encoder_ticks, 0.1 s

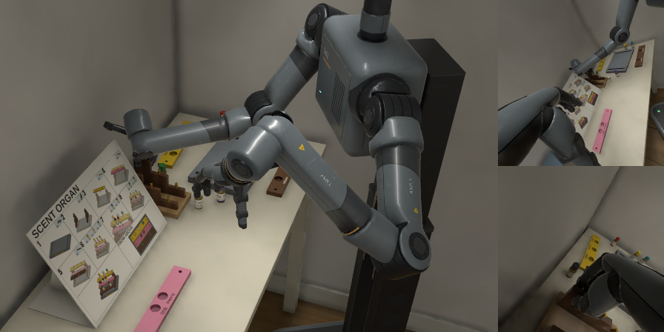R joints 29 2 1 58 -27 -97 126, 583 -336 115, 17 1 -99, -47 -88 -9, 6, tips 16 35 124, 24 58 125, 6 58 125, -14 58 122. L joints 7 59 22 127 101 -99 -28, 432 303 455, 1 0 -100, -36 93 -1, 96, tips 17 13 122, 29 -106 123, 6 -107 125, -18 -107 121. Torso joints 858. Base. Camera 617 1311 1308, -18 -79 -59, -98 19 4
2375,2070,2063,2704,1737,941,3486,6,16,35,124,24,58,125,6,58,125,-14,58,122,2133,2716,2302,3495,3196,918,1728,96,17,13,122,29,-106,123,6,-107,125,-18,-107,121,858,0,0,2048

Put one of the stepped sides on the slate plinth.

2352,2069,2071,2802,1723,880,3440,0,20,65,111,23,42,118,6,50,121,-14,52,119,2131,2716,2304,3497,3197,918,1728,96,17,13,122,29,-106,123,6,-107,125,-18,-107,121,858,0,0,2048
